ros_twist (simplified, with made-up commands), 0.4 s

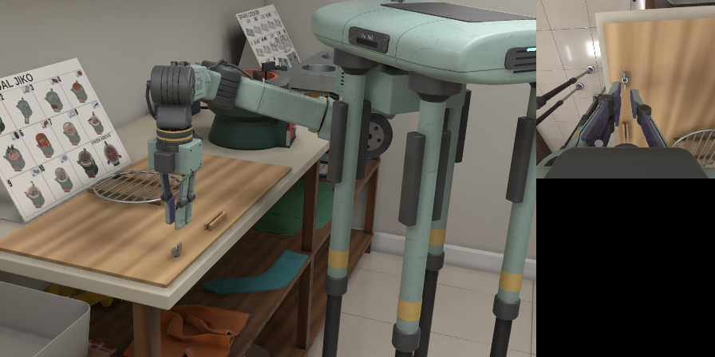R 84 525 89, 0 -1 -100, 78 62 0, 15. Base. Camera -1031 949 606, 82 -45 -35, -47 -88 3

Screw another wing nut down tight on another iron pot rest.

twist: {linear: {x: -0.012, y: 0.006, z: -0.004}, angular: {x: 0.02, y: 0.01, z: 0.07}}
gripper: {position: 0.015}
cmd_vel: {linear: {x: 0.000, y: 0.000}, angular: {z: 0.000}}
